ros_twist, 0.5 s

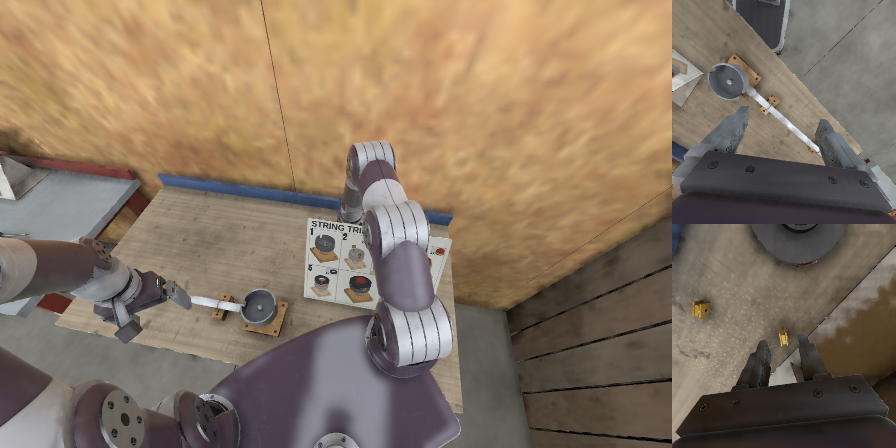R 465 -290 54, -1 0 -100, -97 -24 1, 40. L 319 242 323, 0 0 -100, 0 100 0, 94. Base. Camera 9 -30 884, 53 -24 -81, -41 -91 0

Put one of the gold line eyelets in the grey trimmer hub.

right_twist: {linear: {x: 0.000, y: 0.000, z: -0.052}, angular: {x: 0.00, y: 0.01, z: -0.03}}
right_gripper: {position: 0.040}
left_twist: {linear: {x: 0.000, y: 0.000, z: 0.000}, angular: {x: 0.00, y: 0.00, z: 0.00}}
left_gripper: {position: 0.094}
cmd_vel: {linear: {x: 0.000, y: 0.000}, angular: {z: 0.000}}
